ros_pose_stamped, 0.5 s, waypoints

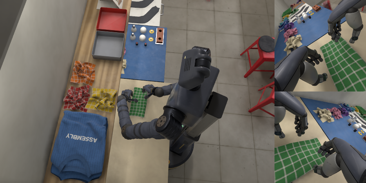R 326 -121 64, 7 15 -99, 83 -55 -3, 38, tips 15 20 124, 21 73 125, 4 73 125, -13 74 122, -27 76 110. L 421 -37 63, -16 -3 -99, -29 96 2, 37, tips 15 -21 124, 21 -73 125, 4 -73 125, -13 -74 121, -28 -75 109. Base. Camera 95 560 1784, 16 -36 -92, -90 -44 1
right_pose: {position: {x: 0.3265, y: -0.1207, z: 0.0637}, orientation: {x: -0.878, y: -0.471, z: -0.068, w: 0.051}}
right_gripper: {position: 0.0378}
right_thumb: {thumb_x: 0.0149, thumb_y: 0.0203, thumb_z: 0.1240}
right_index: {index_x: 0.0208, index_y: 0.0730, index_z: 0.1254}
right_middle: {middle_x: 0.0037, middle_y: 0.0732, middle_z: 0.1250}
right_ring: {ring_x: -0.0128, ring_y: 0.0735, ring_z: 0.1219}
right_little: {little_x: -0.0274, little_y: 0.0756, little_z: 0.1097}
left_pose: {position: {x: 0.4206, y: -0.0367, z: 0.0630}, orientation: {x: 0.148, y: -0.985, z: 0.002, w: 0.083}}
left_gripper: {position: 0.0369}
left_thumb: {thumb_x: 0.0148, thumb_y: -0.0210, thumb_z: 0.1243}
left_index: {index_x: 0.0212, index_y: -0.0730, index_z: 0.1250}
left_middle: {middle_x: 0.0041, middle_y: -0.0728, middle_z: 0.1252}
left_ring: {ring_x: -0.0130, ring_y: -0.0740, ring_z: 0.1214}
left_little: {little_x: -0.0276, little_y: -0.0752, little_z: 0.1090}
base: {forward: 0.0000, left: 0.0000, turn_left: 0.000}

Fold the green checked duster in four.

right_pose: {position: {x: 0.3119, y: -0.0910, z: 0.0502}, orientation: {x: -0.917, y: -0.388, z: -0.088, w: 0.029}}
right_gripper: {position: 0.0383}
right_thumb: {thumb_x: 0.0151, thumb_y: 0.0201, thumb_z: 0.1240}
right_index: {index_x: 0.0208, index_y: 0.0734, index_z: 0.1246}
right_middle: {middle_x: 0.0037, middle_y: 0.0736, middle_z: 0.1250}
right_little: {little_x: -0.0273, little_y: 0.0758, little_z: 0.1097}
left_pose: {position: {x: 0.4060, y: -0.0406, z: 0.0501}, orientation: {x: 0.051, y: -0.995, z: 0.012, w: 0.089}}
left_gripper: {position: 0.0372}
left_thumb: {thumb_x: 0.0149, thumb_y: -0.0207, thumb_z: 0.1243}
left_index: {index_x: 0.0212, index_y: -0.0731, index_z: 0.1250}
left_little: {little_x: -0.0276, little_y: -0.0754, little_z: 0.1090}
